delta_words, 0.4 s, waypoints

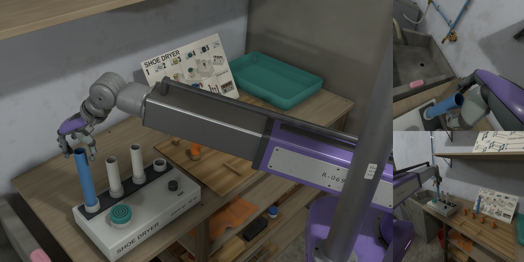R -306 638 760, 1 100 1, -96 1 29, 52, tips 15 13 122, 23 79 123, 6 79 123, -9 30 72, -18 31 62. Base. Camera 918, 0 60 80, 100 0 0

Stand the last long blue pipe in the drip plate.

R right 10 up 44 away 15 open 13t500496500i501507499m501508500r500501506l500500507 B500500500
